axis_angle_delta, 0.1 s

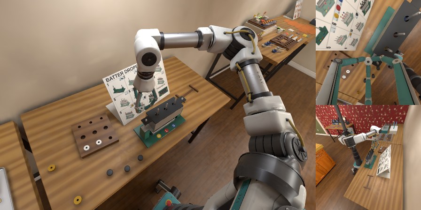R 494 -123 1083, 1 1 -100, -99 14 -1, 21, tips 0 -17 198, 14 9 198, -15 8 198. Base. Camera 216 175 1627, 34 -53 -78, -73 -67 13

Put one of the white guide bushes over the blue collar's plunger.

position: -2.9 -6.4 3.1; rotation: -0.53 0.85 0.06 0.6; gripper: 0.6; thumb: 0.0 0.7 -0.2; index: -0.8 -0.5 -0.3; middle: 0.9 -0.5 -0.3
base: 0.0 0.0 0.0
